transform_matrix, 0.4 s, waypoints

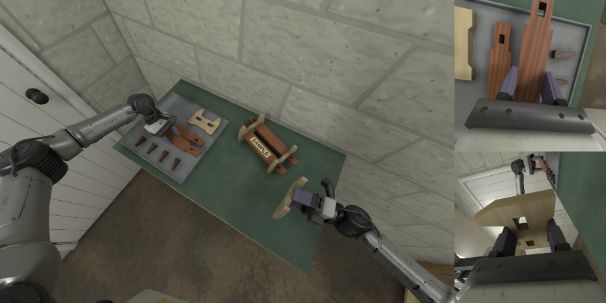R 372 -159 159, 16 99 -1, -1 0 -100, 55. L 518 336 78, -15 -47 -87, -95 31 0, 43. Base. Head 15 64. Camera 220 16 702, 42 11 -90, 25 -97 0
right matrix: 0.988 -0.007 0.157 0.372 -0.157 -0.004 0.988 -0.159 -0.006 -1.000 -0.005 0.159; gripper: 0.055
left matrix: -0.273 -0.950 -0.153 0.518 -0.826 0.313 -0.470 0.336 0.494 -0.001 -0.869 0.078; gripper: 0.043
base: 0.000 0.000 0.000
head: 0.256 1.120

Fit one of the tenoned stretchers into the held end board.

right matrix: 0.988 -0.007 0.156 0.373 -0.156 -0.001 0.988 -0.159 -0.007 -1.000 -0.002 0.159; gripper: 0.045
left matrix: -0.297 -0.939 -0.175 0.507 -0.812 0.345 -0.470 0.245 0.502 0.002 -0.865 0.108; gripper: 0.034
head: 0.254 1.120
